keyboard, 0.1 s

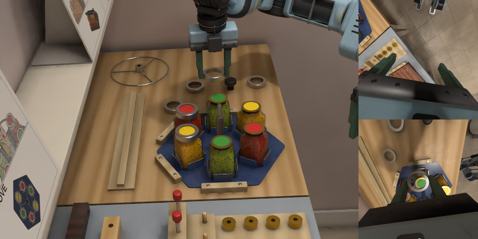R 42 660 1151, 0 100 0, 100 0 7, 53. L 302 553 695, 0 100 0, 67 0 -74, 110. Base. Camera 805, -4 57 82, 100 6 0

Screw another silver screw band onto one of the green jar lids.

R> d1 r4 s13 q10 x9
